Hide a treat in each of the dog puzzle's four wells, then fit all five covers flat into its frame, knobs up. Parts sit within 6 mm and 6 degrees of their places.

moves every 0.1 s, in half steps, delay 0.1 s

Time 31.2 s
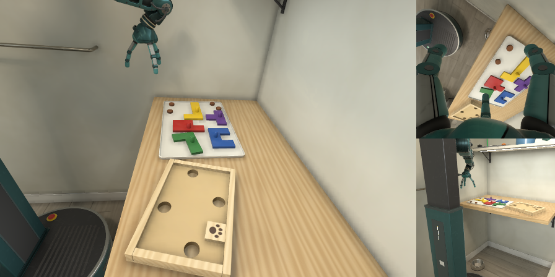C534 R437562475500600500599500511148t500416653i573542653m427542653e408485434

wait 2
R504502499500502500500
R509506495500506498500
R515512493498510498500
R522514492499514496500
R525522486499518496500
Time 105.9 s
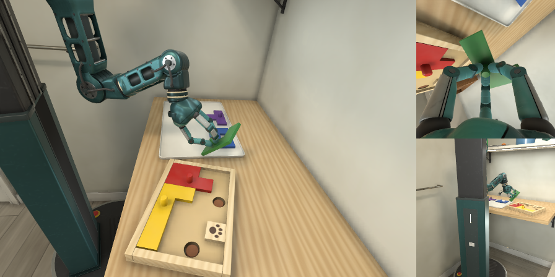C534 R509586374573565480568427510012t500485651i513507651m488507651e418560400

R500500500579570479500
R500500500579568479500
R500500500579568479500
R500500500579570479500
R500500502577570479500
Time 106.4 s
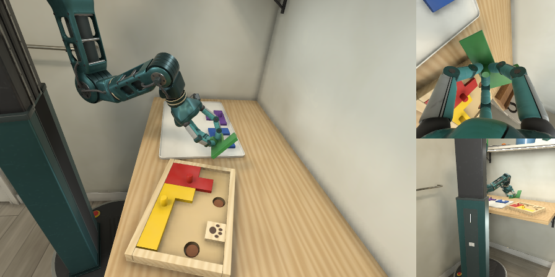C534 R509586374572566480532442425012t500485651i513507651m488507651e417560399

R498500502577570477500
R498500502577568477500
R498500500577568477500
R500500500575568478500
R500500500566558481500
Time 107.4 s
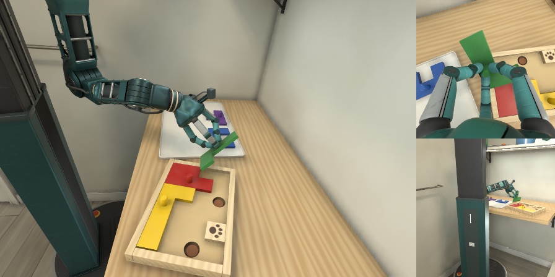C534 R510586369567571479441534427013t500485651i513507651m487507651e405560406

R508488418506512534500t500511495i486492493m513493493
R501490421508512534500t500512494i484491491m515492492
R497494424510514534500t500513493i483491490m516491491
R492500428512514535500
R488508431515512533500
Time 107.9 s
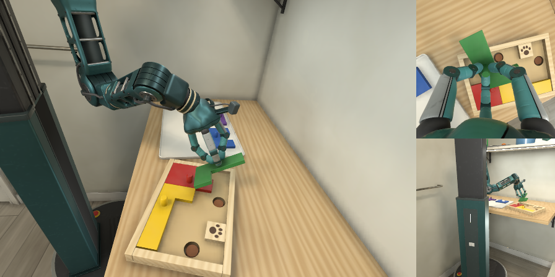C534 R510584348540589479425519437012t500485651i513507651m488507651e424559391

R483514432517512531500
R480516438517512531500
R479520444517512529500
R479532448520510528500
R480544454518510525500
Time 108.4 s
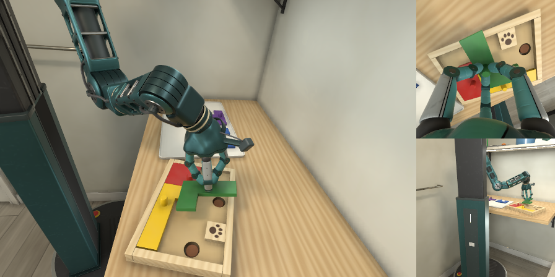C534 R505589332512599491415505447012t500486651i513507651m488507651e438553375

R485546467513508518500
R491540482506504511500
R495524495
R498508500500500500500
hold
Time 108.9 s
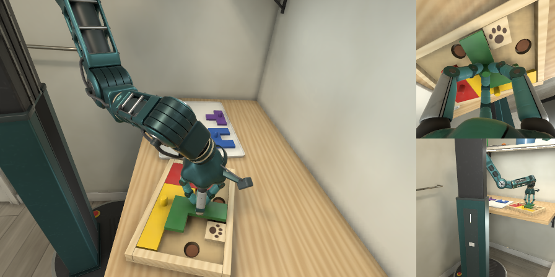C534 R501599326499600500413499452012t500486651i513507651m488507651e443548367

hold
hold
R502502502502502502500
R504506503
R504508503502500502500
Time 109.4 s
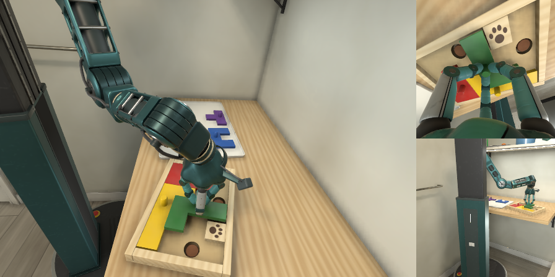C534 R502599326499600501412499452012t500486651i513507651m488507651e443548367

R502508500
R500508500
R500508500
R498508502
R498508502
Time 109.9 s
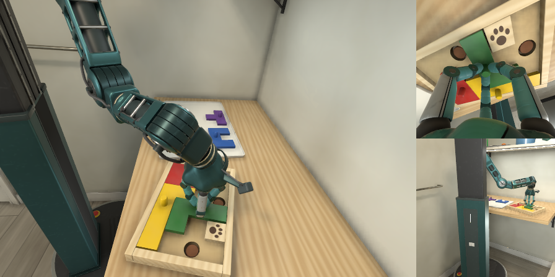C534 R502601326498600501412499452012t500486651i513507651m488507651e444547366

R498506502
R500504500
R500502500
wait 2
R500502500t500507497i491495496m508496496
Rt500499500i499500500m501500500
Ri501500500m499500500
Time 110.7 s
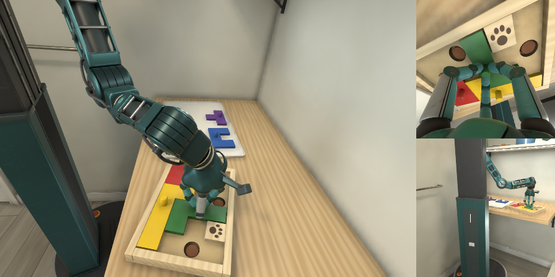C534 R502603326498600501412499452014t500485651i513507652m487508651e443547367

Rt500498500i501501500m499501500
Rt500498500i502501500m498501500
Rt500498500i502501500m498501500
Rt500498500m498501500
Ri502501500m498501500
Rt500498500i503501500m498501500
Rm498501500
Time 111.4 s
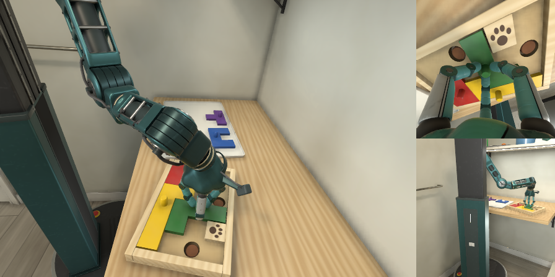C534 R502603326498600501412499452021t500481652i516509652m484509652e443547366

R500486500t500498501m498501501
R500464500
R504454523500492500500
R510460561500480500500t500499500
R513476591500470500500i501500501
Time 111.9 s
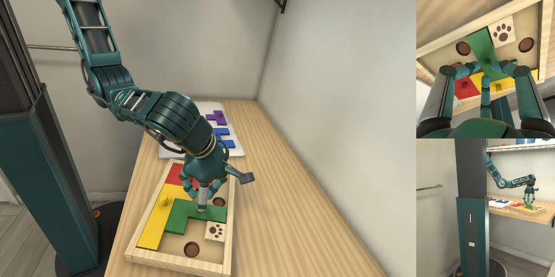C534 R502596330498600501414499448026t500479652i518510652m481511653e443548367

R514490606500464500500
R516498608500462500500t500499500i501501500m499501500
R516500608500462500500
R516500608502462500500t500499500i501501500
R516500606502462498500
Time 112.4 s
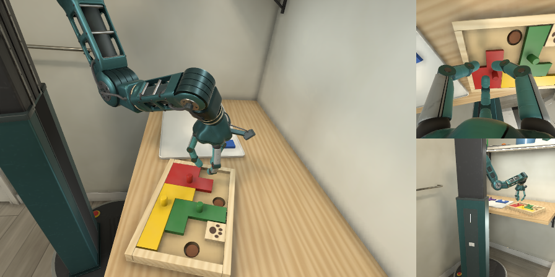C534 R506594357499600499436498424028t500477652i519511652m481511653e443552379

R516500606502462498500t500499500i501501500m499501500
R514502608502464500500
R516500608502464500500t500499500i501501500
R516500608500462498500
R516500608502462498500
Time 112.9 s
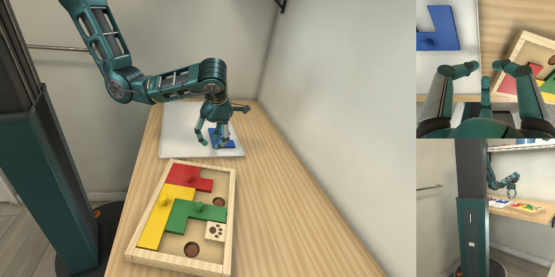C534 R510594386499600499465499406031t500476652i520512652m480512653e444554389

R516500606502462500500
R517504604502464500500
R515512600502466498500
R510522581502472498500
R508532548502484498500
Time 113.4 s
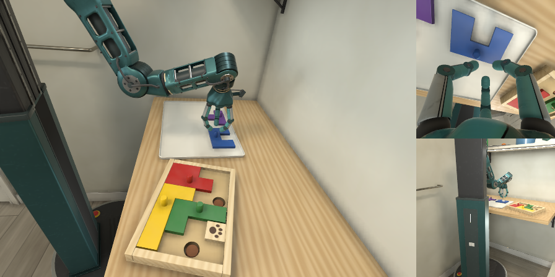C534 R514596413500600500498500400031t500476652i521512652m479512653e449553398

R503530519502494500500
R499516504500498500500
hold
hold
hold
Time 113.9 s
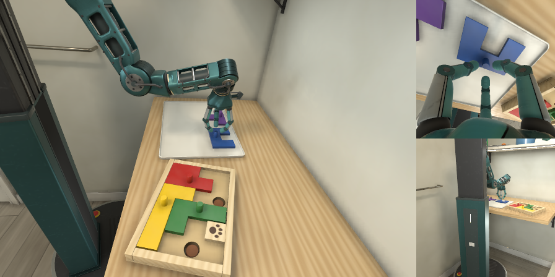C534 R515600417500600500503500400031t500476652i521512652m479512653e450552400

R502510500
R504522501
R502526500
R500524500
R500520500
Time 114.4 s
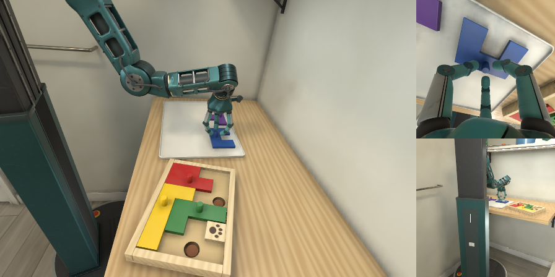C534 R515604417500600500503500400031t500476652i521512652m479512653e450552400

R500514500t500502500i498499500m503498500
R500508500t500508500i493496500m508496500
R500504500t500505500i496498500m503498500
Rt500505498i493496497m507496497
Rt500501500i498499500m502499500
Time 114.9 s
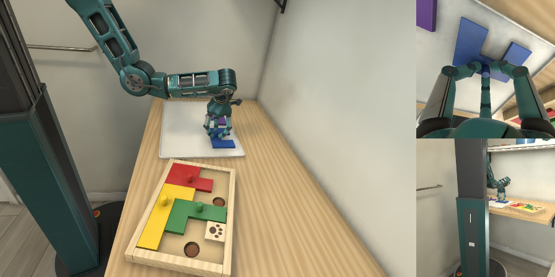C534 R515607417500600500503500400020t500482652i516509653m484509653e450552400

Rt500504500i496498500m504498500
R500498500t500502501i498499501m498501501
R500486500i496498500
R500472500t500504498i494497497m507496497
R501456494501498494500t500509495i489494493m515491492
R502448486502498486500t500512494i486492491m520488489
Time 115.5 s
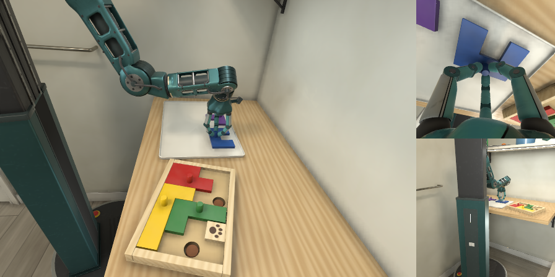C534 R515604417500600500503500400016t500484652i513507652m485509653e450552400

R504448476504496476500t500511494
R508454467503494468500t500508496i489494493m511493493
R500502502500500502500t500495504i505503504m495503504
R497520518t500496502i503502502m497501502
Rt500502499i495497498m505497497
